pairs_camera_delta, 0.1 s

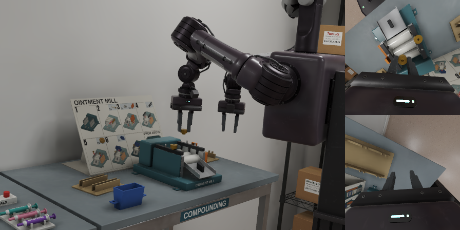R 245 61 2107, -8 98 17, 97 12 -23, 40. L 44 51 1841, -8 98 17, -98 -5 -20, 24. Base. Camera 549, 8 -98 -17

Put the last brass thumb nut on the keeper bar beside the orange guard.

R: position x=+0 y=+0 z=+0 | L: position x=+37 y=+10 z=+21 rotation rx=+1.1 ry=-14.9 rz=-2.6 grip=-6 | base forward=+0 left=+0 turn_left=+0.0
